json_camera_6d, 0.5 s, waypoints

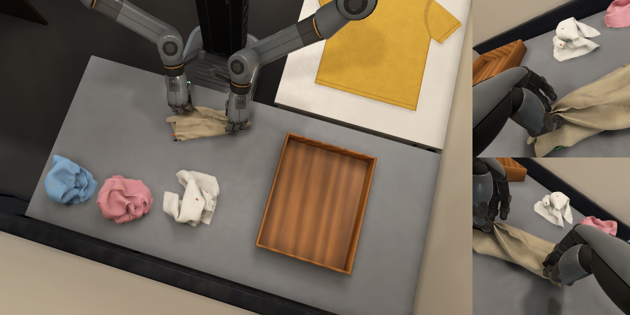R -158 -170 1175, 16 31 94, -11 95 -30, 0, tips 16 39 124, 24 48 124, 6 47 125, -13 48 121. L -24 -122 1169, -21 26 94, -13 -96 23, 22, tips 17 -26 123, 26 -72 125, 6 -57 125, -14 -59 121. Base. Camera 1165, 0 -20 -98
{"right": {"position": [-0.158, -0.170, 1.175], "rotation": [0.981, 0.056, -0.183, -0.110, 0.948, -0.298], "gripper": 0.000, "thumb": [0.016, 0.039, 0.124], "index": [0.024, 0.048, 0.124], "middle": [0.006, 0.047, 0.125], "ring": [-0.013, 0.048, 0.121]}, "left": {"position": [-0.024, -0.122, 1.169], "rotation": [-0.967, 0.078, -0.241, -0.135, -0.964, 0.231], "gripper": 0.022, "thumb": [0.017, -0.026, 0.123], "index": [0.026, -0.072, 0.125], "middle": [0.006, -0.057, 0.125], "ring": [-0.014, -0.059, 0.121]}, "base": [0.000, 0.000, 0.000]}

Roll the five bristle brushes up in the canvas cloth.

{"right": {"position": [-0.161, -0.163, 1.155], "rotation": [0.983, 0.030, -0.180, -0.066, 0.977, -0.202], "gripper": 0.000, "thumb": [0.021, 0.065, 0.112], "index": [0.023, 0.033, 0.118], "middle": [0.006, 0.040, 0.120], "ring": [-0.013, 0.048, 0.121]}, "left": {"position": [-0.024, -0.122, 1.170], "rotation": [-0.967, 0.078, -0.241, -0.135, -0.964, 0.231], "gripper": 0.022, "thumb": [0.017, -0.025, 0.123], "index": [0.026, -0.072, 0.125], "middle": [0.006, -0.057, 0.124], "ring": [-0.014, -0.060, 0.121]}, "base": [0.000, 0.000, 0.000]}
